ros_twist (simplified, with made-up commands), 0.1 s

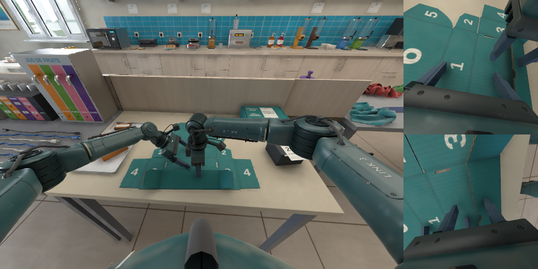R 460 12 34, -5 0 -100, -100 -1 5, 60. L 538 61 18, 0 -73 -69, -100 0 0, 107. Base. Head 0 40. Camera 108 -1 501, 77 0 -64, 0 -100 0

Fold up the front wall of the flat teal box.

right_twist: {linear: {x: 0.013, y: -0.001, z: -0.020}, angular: {x: 0.00, y: 0.00, z: 0.00}}
right_gripper: {position: 0.058}
left_twist: {linear: {x: 0.000, y: 0.000, z: 0.000}, angular: {x: 0.00, y: 0.00, z: 0.00}}
left_gripper: {position: 0.107}
cmd_vel: {linear: {x: 0.000, y: 0.000}, angular: {z: 0.00}}
head: {pan: 0.00, tilt: 0.00}
